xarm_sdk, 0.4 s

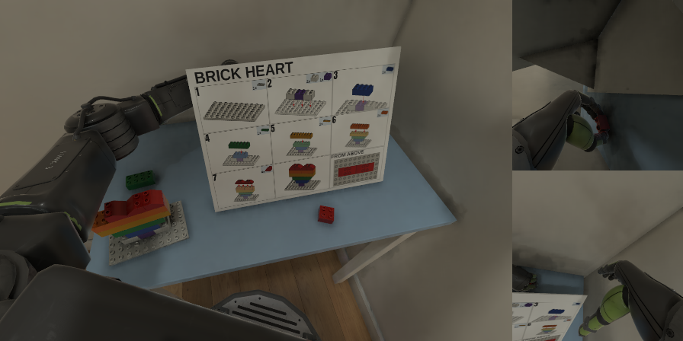R 585 -110 381, -1 0 -100, 100 0 -1, 96, tips 15 -12 123, 21 106 124, 4 106 125, -13 107 122, -28 104 102. L 635 69 18, 55 -23 -80, 27 96 -9, 29, tips 15 -24 124, 24 -67 126, 7 -68 125, -10 -41 66, -22 -39 59. Base. Camera 94 19 483, 58 15 -80, 25 -97 0
right.set_servo_cartesian([584.7, -110.5, 381.0, -179.7, 0.1, 90.0])
right.set_gripper_position(850)
right.move_thumb(14.9, -12.0, 123.1)
right.move_index(21.1, 105.6, 124.2)
right.move_middle(3.9, 106.2, 125.3)
right.move_ring(-12.5, 106.7, 121.6)
right.move_little(-28.1, 104.4, 102.2)
left.set_servo_cartesian([635.0, 69.1, 17.8, -173.4, 35.9, 168.1])
left.set_gripper_position(253)
left.move_thumb(14.6, -24.3, 124.5)
left.move_index(23.7, -67.3, 125.9)
left.move_middle(6.6, -68.4, 125.1)
left.move_ring(-9.6, -40.5, 65.5)
left.move_little(-21.5, -39.3, 59.3)
base.move(0.0, 0.0, 0.0)

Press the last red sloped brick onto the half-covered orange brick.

right.set_servo_cartesian([585.1, -110.4, 380.8, -179.6, 0.2, 90.0])
left.set_servo_cartesian([621.3, 95.6, 39.4, -173.9, 36.1, 167.8])
left.set_gripper_position(107)
left.move_thumb(15.8, -35.4, 122.3)
left.move_index(23.5, -61.1, 124.7)
left.move_middle(6.6, -64.1, 124.0)
left.move_ring(-9.5, -40.5, 60.2)
left.move_little(-20.0, -39.3, 55.1)
base.move(0.0, -0.1, 0.0)
